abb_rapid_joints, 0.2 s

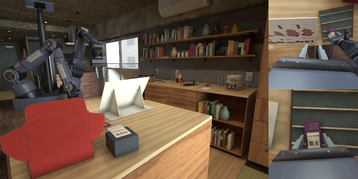R joints -67 75 -25 102 -2 2 36, 391 148 829, 37 16 -91, 40 -92 0, 65. L joints 20 -11 6 122 -19 53 -6, 330 326 1097, 21 0 -98, 1 -100 0, 35. Torso joints 579. Base. Camera 1398 -37 1206, -84 51 -19, 52 85 -2
T_ROB_R: MoveAbsJ [-67.3,75.1,-24.7,101.9,-2.3,2.1,36.0], vmax, fine, tool0;
T_ROB_R: g_MoveTo 65.3;
T_ROB_L: MoveAbsJ [19.9,-10.6,6.0,122.2,-18.9,52.8,-6.2], vmax, fine, tool0;
T_ROB_L: g_MoveTo 35.0;
Set_torso [578.9];
Set_base [0.0,0.0,0.0];

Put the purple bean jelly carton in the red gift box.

T_ROB_R: g_MoveTo 49.6;
Set_base [-0.1,0.0,0.0];
